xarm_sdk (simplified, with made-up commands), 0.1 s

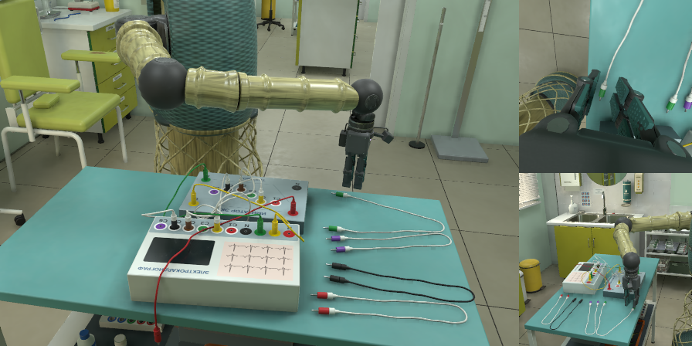R 627 302 64, 0 0 -100, 83 -56 0, 30. Camera 1601 -225 664, -85 23 -48, 25 97 2
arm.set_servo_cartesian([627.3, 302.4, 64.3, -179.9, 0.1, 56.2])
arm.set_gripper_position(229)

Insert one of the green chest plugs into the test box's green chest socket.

arm.set_servo_cartesian([628.9, 301.4, 45.5, -179.9, 0.1, 57.2])
arm.set_gripper_position(160)
